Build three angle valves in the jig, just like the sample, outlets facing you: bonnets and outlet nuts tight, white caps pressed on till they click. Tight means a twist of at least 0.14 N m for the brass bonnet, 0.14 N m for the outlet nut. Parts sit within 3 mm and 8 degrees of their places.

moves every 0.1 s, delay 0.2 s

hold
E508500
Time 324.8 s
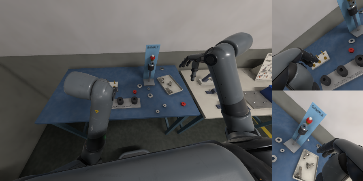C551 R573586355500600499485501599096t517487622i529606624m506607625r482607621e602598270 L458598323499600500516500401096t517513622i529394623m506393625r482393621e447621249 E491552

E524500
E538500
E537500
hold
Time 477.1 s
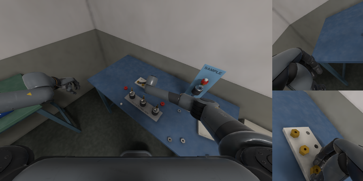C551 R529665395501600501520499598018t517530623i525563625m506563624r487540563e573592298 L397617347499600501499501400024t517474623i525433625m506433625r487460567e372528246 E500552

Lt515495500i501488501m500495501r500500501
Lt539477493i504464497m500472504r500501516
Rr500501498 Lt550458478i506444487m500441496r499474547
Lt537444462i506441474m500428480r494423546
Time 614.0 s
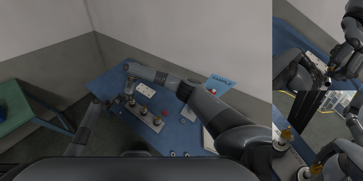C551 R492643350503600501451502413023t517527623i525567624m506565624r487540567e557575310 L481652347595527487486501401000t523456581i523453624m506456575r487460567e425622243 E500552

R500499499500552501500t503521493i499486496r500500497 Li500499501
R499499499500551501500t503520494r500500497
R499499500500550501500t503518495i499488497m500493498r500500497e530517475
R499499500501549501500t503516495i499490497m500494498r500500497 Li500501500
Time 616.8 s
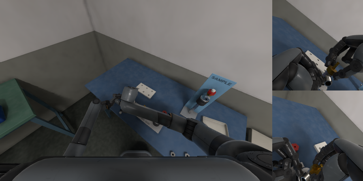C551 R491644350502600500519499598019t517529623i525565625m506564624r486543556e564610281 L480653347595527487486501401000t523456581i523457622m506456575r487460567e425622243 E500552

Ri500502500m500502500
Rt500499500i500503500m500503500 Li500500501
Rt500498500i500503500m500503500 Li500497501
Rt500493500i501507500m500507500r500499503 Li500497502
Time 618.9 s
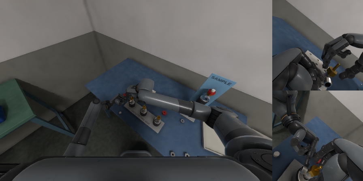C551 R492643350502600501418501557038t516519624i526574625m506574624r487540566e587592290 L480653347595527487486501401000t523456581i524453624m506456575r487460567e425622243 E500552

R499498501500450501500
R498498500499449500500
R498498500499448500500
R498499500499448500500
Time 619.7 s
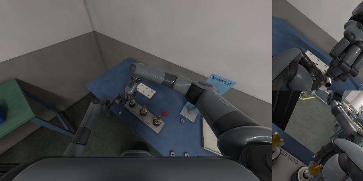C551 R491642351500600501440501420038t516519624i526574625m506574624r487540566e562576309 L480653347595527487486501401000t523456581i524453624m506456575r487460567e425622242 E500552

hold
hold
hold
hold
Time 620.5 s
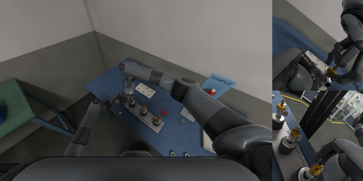C551 R491642351501600501480501402038t516519624i526574625m506574624r487540566e548574311 L480653347595527487486501401000t523456581i524453624m506456575r487460567e425622243 E500552

hold
hold
Rt501501500i500498500
Rt501506500i499494500m500494500
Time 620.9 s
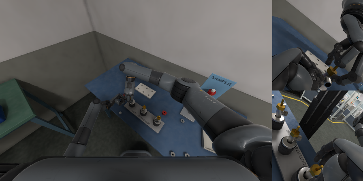C551 R491642350501600501480501402038t516519624i526574625m506574624r487540566e548574311 L480653347595527487486501401000t523456581i524453624m506456575r487460567e425622243 E500552

R500501500m500490500
Rt500505500i499494500m500495500
Rt500504500i499494500m500495500
Rt500504500
R500500500500503499500t500504500
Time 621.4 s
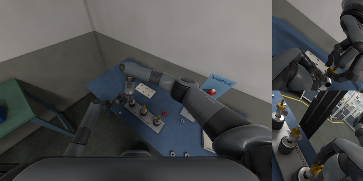C551 R491643350501600501481501402026t517525624i525567625m506567624r487540566e547574311 L480653347595527487486501401000t523456581i524453624m506456575r487460567e425622243 E500552

R500500500500522500500t500505499i500496499
R501500500500541500500t500508498i500494498m500497499r500500497e545509496
R503500500500550501500
R502500500500552501500t501507498i500494498m500494498r500500497
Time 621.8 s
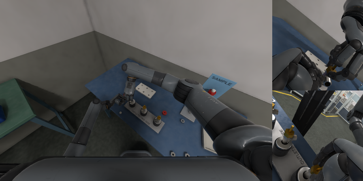C551 R492643350502600501459502409020t517528624i525564625m506565625r487540566e552575311 L481653347595527487486501401000t523456581i524453624m506456575r487460567e426622243 E500552

R501499500500553501500i500495499r500500497e553508482
R500500500500553501500r500500497
R500500499500552501500m500496499r500500497
R500499499500550501500t501507499i500496499m500497499r500500497e530519473
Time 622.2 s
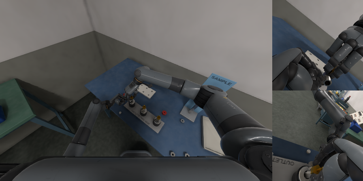C551 R492643351503600501407503464018t517528623i525562624m506563624r487540562e574579305 L480652347595527487486501401000t523456581i524452624m506456575r487460567e425622243 E500552

R500499500500549502500t501506499i500497499
R500499500501550501500t501505499m500498499r500501498e509533470
R499499499501551501500t501504499i500498500r500501500
R498499500501552501500t501503500i500498500m500499500r500501501
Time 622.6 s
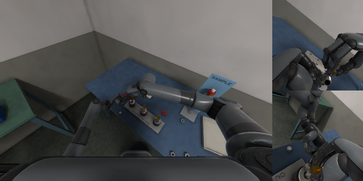C551 R492644351502600499408502538018t517528624i525562625m506563624r487541559e587586295 L480652347595527487486501401000t523456581i524452624m506456575r487460567e425622243 E500552

R499499500501552500500r500500502
R499499500501553500500t501503500i500499500r500500503 L500500500
R499500500501553499500t501502499r500499503e457525490
R499500500501551499500
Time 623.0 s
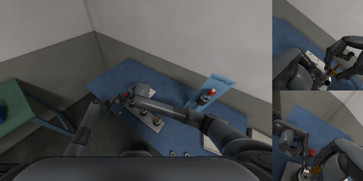C551 R492644350501600499461501592019t517527624i525562625m506564625r487541560e581602283 L480652347595527487486501401000t523456581i524452624m506456575r487460567e425622243 E500552

R499499500501535499500r500499502
Rr500500502 Li500502499
Rt500502500
R501499500500500500500
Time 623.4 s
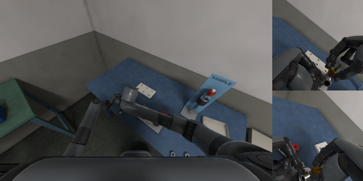C551 R491644350501600501520499598020t517527624i525562625m506564625r487540563e565611280 L480652347595527487486501401000t523456581i524452624m506456575r487460567e425622243 E500552

Li500501500
R500500500500502500500 Li500499500
R500500499500510500500m500499499 Li500499500
R500500498500518500500 Li500501500
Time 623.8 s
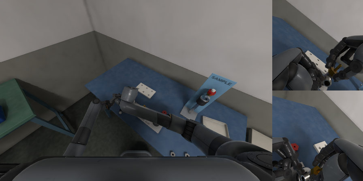C551 R491644350501600501521499598020t517527624i525562625m506564625r487541564e563611280 L480652347595527487486501401000t523456581i523453624m506456575r487460567e425622243 E500552

R500501499500514500500r500500501 Li500499500
R500500499m500499500 Li500501500
R501500499500501499500
Li500502499
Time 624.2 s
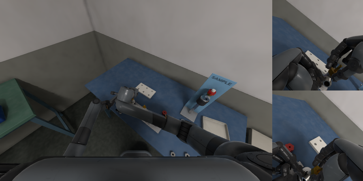C551 R491644349501600501538499592020t517527624i525562625m506565624r487541565e558612279 L480652347595527487486501401000t523456581i524453624m506456575r487460567e425622243 E500552

R500500500500501500500
R500500500500510500500e492499502 Li500501500
R500500499500519500500 Li500498501
R500500499500515500500t500501500
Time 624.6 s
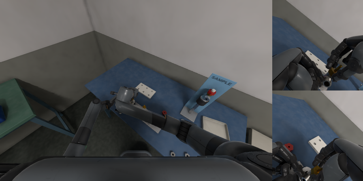C551 R491644349502600501541499591020t517527624i525562625m506565625r487541565e557612279 L480652347595527487486501401000t523456581i523454623m506456575r487460567e425622243 E500552

Li500502499
Li500502499
hold
Li500499501
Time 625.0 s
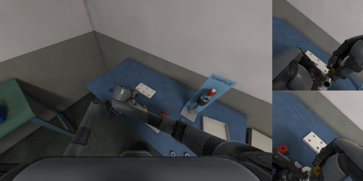C551 R491644349502600501556498583020t517527624i525562625m506565625r487541565e552612279 L480652347595527487486501401000t523456581i523453624m506456575r487460567e425622243 E500552

Rt500501500m500499500 Li500498501
R500499500t500499500i500501500m500501500 Li500499500
Li500502499
R500500500500498500500t500498500i500502500m500502500
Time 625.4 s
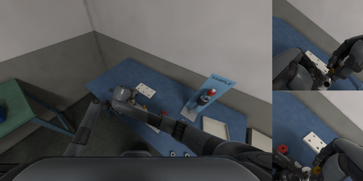C551 R491644349502600501555498583021t517527624i525562625m506565625r487541565e552612279 L480652347595527487486501401000t523456581i524451624m506456575r487460567e425622243 E500552

R500499500500480500500t500497500i500503500m500503500 Li500498501
R500498500500460500500t500495500i501506500m500506500
R501497499500451500500t500493500i501511500m500508500r500500501e552490503 Li500502500
R502497499500448501500t500496500 Li500502499
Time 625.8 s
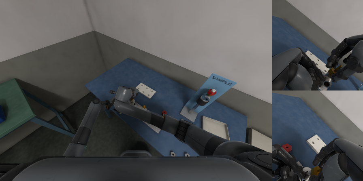C551 R491644349502600501537499593026t517524624i525565625m506568625r487541565e556612280 L480652347595527487486501401000t523456581i524451624m506456575r487460567e425622243 E500552

R501498500500448501500m500503500 Li500502499
R500499500500448501500i500501500r500500501
R500499499500448501500e536467518 Li500498501
R501498500500448501500 Li500501500
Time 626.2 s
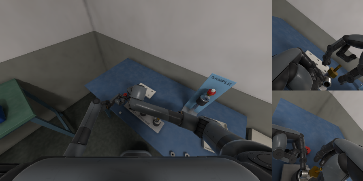C551 R491643350502600500462500592039t517519624i526575625m506574625r487541566e576606281 L480653347595527487486501401000t523456581i524453624m506456575r487460567e425622243 E500552

R501499501500449501500
R501499502500450500500e503463528
R501499501499451500500 Li500501500
R500498501499451500500
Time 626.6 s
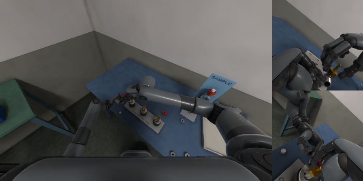C551 R492643350502600501408502539039t517519624i526574625m506574625r487541567e588590291 L480652347595527487486501401000t523456581i524452624m506456575r487460567e425622243 E500552

R499498501499450501500
R499499500499448501500
R499500500499448500500
R499501500500449500500
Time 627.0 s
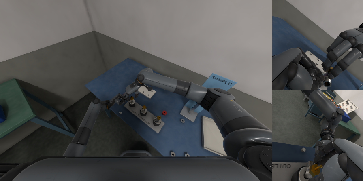C551 R492642350502600501406502466039t517519624i526574625m506574625r487541567e580580302 L480652347595527487486501401000t523456581i524452624m506456575r487460567e425622243 E500552

R499500499500463500500
R499499499499484499500
hold
R501500499500500500500
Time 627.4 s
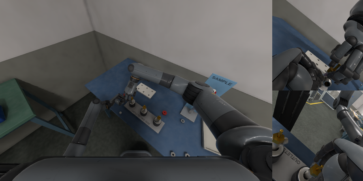C551 R492642350501600501443501418039t517519624i526574625m506574625r487541567e562577309 L480652347595527487486501401000t523456581i524452624m506456575r487460567e425622242 E500552

hold
R500500500
Rt500504500i500496500m500497500
R500500500t500507500i499493500m500494500
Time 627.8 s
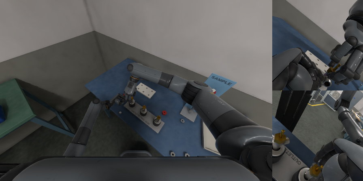C551 R491642350501600501444501417039t517519624i526574625m506574625r487541567e560577309 L480652347595527487486501401000t523456581i524452624m506456575r487460567e425622243 E500552

R501501500
R501502499t500506499i499493499m500494499
Rt500502499i500497499m500498499
R500500500t501509498i500495499m500496499r500500499
